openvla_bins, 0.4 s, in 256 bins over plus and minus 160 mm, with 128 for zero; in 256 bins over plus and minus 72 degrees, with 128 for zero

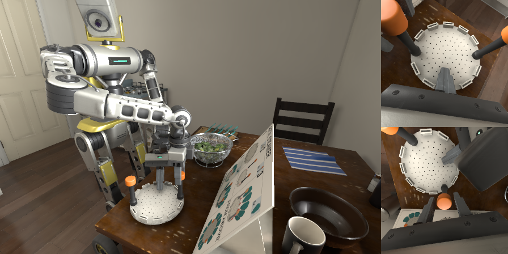R -36 165 596, -1 93 36, 15 -36 92, 44. L -115 222 660, 1 97 -24, -100 0 -1, 0. Base. Camera 484, 1 -93 -37

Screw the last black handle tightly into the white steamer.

128 128 128 128 127 127 10 128 128 128 128 128 128 0 128 128 128
